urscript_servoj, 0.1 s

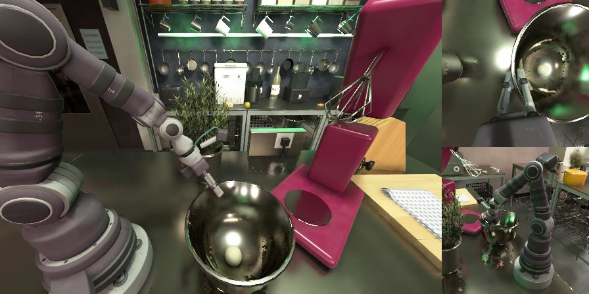R joints 25 13 27 132 26 13 1, 250 -83 127, 33 -33 -89, -25 -93 25, 7. Camera 65 -278 411, 62 60 -51, 69 -72 0
servoj([0.4375, 0.2343, 0.4720, 2.3114, 0.4555, 0.2347, 0.0178])
rq_move(235)

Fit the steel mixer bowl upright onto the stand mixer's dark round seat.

servoj([0.4450, 0.1102, 0.4742, 2.2638, 0.4408, 0.3913, -0.0293])
rq_move(254)
